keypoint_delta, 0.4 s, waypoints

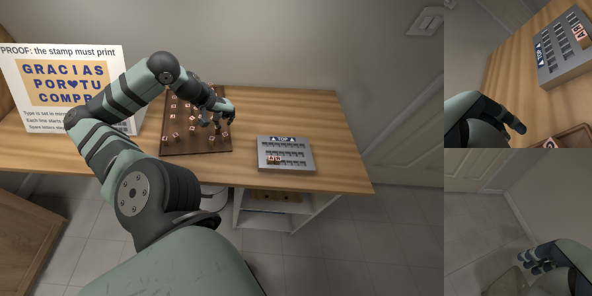R 473 378 -177, 0 100 0, 98 0 20, 81, tips 13 -10 103, 18 89 104, 3 90 105, -11 90 102. L 6 482 439, 0 100 0, -89 0 -46, 12, tips 13 -22 104, 13 -57 105, 5 -37 62, -8 -34 55. Base. Head 58 54. Camera 581, 0 81 58, 100 0 0

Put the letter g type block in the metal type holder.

R500500500 L504520498499499500499499500t500499500i500501500m500500500r500500499 B500500500 E499500
